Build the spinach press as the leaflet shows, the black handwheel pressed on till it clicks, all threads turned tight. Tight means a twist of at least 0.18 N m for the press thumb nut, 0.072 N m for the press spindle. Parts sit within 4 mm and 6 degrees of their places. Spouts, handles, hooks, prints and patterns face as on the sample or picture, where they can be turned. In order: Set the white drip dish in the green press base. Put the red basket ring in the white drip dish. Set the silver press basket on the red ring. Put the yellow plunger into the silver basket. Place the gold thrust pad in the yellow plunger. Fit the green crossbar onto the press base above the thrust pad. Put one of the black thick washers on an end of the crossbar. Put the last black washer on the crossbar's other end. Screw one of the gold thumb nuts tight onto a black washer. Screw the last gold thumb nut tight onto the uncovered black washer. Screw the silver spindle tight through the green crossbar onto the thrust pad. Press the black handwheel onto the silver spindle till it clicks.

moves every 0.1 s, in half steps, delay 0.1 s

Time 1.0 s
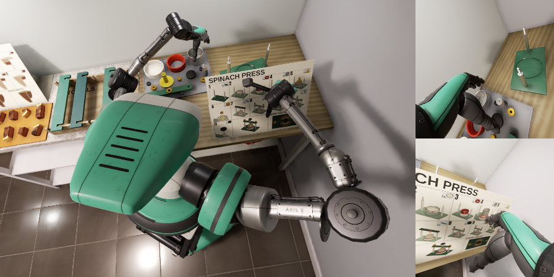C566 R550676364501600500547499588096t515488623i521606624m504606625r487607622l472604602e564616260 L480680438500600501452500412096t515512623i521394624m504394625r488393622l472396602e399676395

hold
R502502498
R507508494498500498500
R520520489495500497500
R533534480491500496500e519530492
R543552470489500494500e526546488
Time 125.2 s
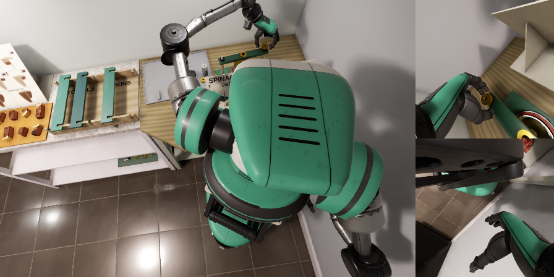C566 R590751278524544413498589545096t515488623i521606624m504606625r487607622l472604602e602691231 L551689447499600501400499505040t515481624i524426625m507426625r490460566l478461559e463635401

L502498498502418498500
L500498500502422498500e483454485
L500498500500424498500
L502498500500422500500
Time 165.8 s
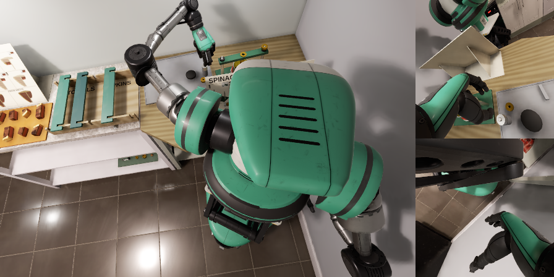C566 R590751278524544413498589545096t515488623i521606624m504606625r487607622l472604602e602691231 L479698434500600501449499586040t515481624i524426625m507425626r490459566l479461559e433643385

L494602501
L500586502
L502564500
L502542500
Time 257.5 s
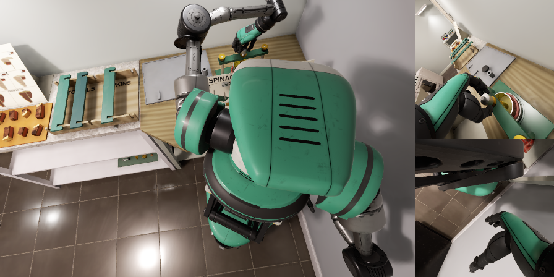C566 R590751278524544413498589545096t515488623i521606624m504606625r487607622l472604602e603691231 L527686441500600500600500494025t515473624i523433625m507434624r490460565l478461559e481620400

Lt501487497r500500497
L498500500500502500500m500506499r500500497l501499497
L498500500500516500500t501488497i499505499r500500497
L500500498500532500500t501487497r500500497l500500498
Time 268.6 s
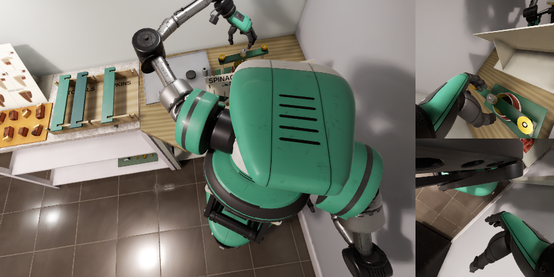C566 R590751278524544413498589545096t515488623i521606624m504606625r487607622l472604602e603691231 L521678441500600500403500522065t515493624i523413625m506413625r490459564l478461559e441630390

L467502500500460500500
L468504502500462500500r500501501
L470508501500462500500
L470508501500460500500
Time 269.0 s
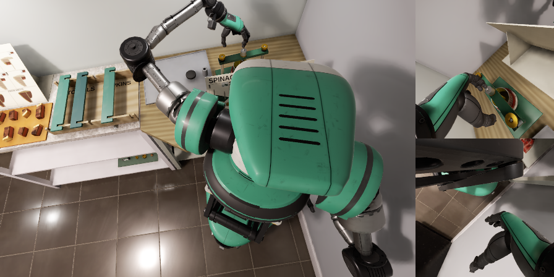C566 R590751278524544413498589545096t515488623i521606624m504606625r487607622l472604602e603691231 L515679441500600500400500494066t515494624i523413625m506413625r490460566l478461559e432633383

L470508501500460500500
L468508502500462500500
L468510502500462500500
L469510499500462500500
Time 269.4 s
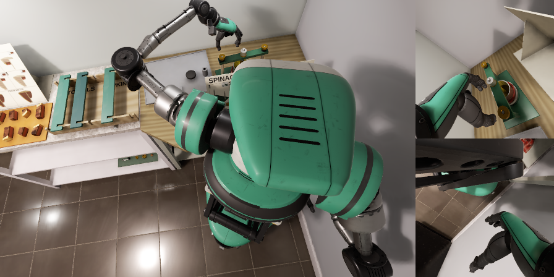C566 R590751278524544413498589545096t515488623i521606624m504606625r487607622l472604602e603691231 L508681441501600500406501466066t515494624i523413625m506413625r490460566l478461559e425637377

L469510499500460500500
L470510501498460500500
L470508501498460500500
L470508501500462502500
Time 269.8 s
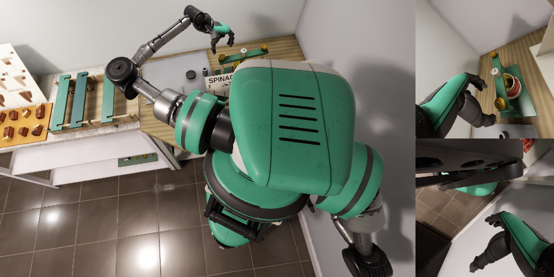C566 R590751278524544413498589545096t515488623i521606624m504606625r487607622l472604602e603691231 L502683441501600500420501440066t515494624i523413625m506413625r490460566l478461559e420641371

L470510501500462502500
L470510501500462500500
L467510500500460500500
L467510500500460500500
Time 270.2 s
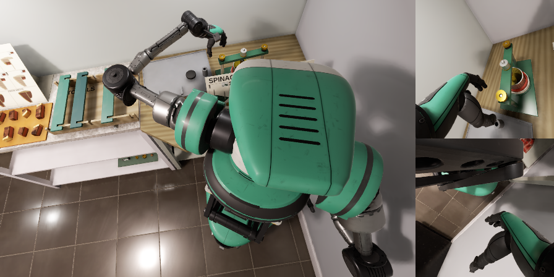C566 R590751278524544413498589545096t515488623i521606624m504606625r487607622l472604602e603691231 L495685441501600500439500420066t515494624i523413625m506413625r490460566l478461559e417643366

L470510501500462500500
L472510501500462500500
L472510501500460500500
L470512501498460500500e498512490
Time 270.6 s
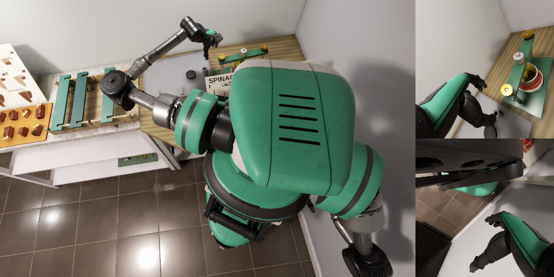C566 R590751278524544413498589545096t515488623i521606624m504606625r487607622l472604602e603691231 L489687441501600500464500407066t515494624i523413625m506413625r490460566l478461559e415645363

L470512501498462500500
L472512501500462500500
L472512501500462502500
L471514499500460502500
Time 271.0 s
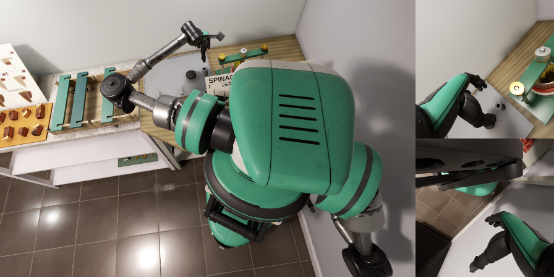C566 R590751278524544413498589545096t515488623i521606624m504606625r487607622l472604602e603691231 L483690441501600500492500400066t515494624i523413625m506413625r490460566l478461559e415647361

L473514499500460500500
L474516501500462500500
L474516502498462500500
L474518502498462500500
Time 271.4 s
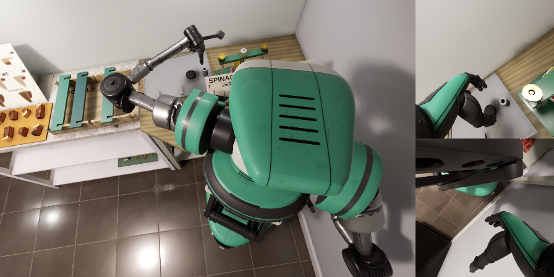C566 R590751278524544413498589545096t515488623i521606624m504606625r487607622l472604602e603691231 L477693441501600500520499402066t515494624i523413625m506413625r490460566l478461559e415646362

L474518501500462500500
L476518500500462500500
L476518500498462500500
L478522500498462500500
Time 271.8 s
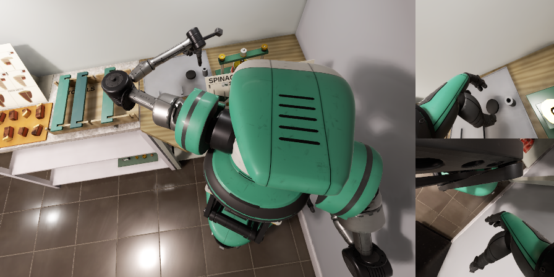C566 R590751278524544413498589545096t515488623i521606624m504606625r487607622l472604602e603691231 L471697441502600499547499411066t515494624i523413625m506413625r490460566l478461559e416645365

L478524500500460500500
L480522501500460500500
L480524501498462500500
L482526499498462500500
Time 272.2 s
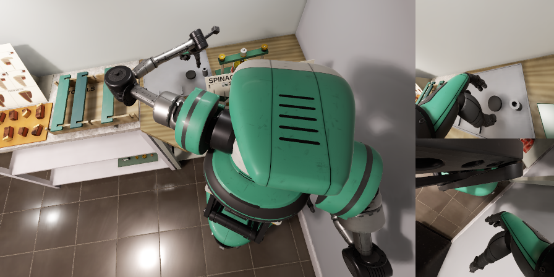C566 R590751278524544413498589545096t515488623i521606624m504606625r487607622l472604602e603691231 L467702441502600499570498428066t515494624i523413625m506413625r490460566l478461559e419644369

L484530499498462502500
L484534501500464502500e515488526
L484546501500476500500e511494518
L484558501500488500500
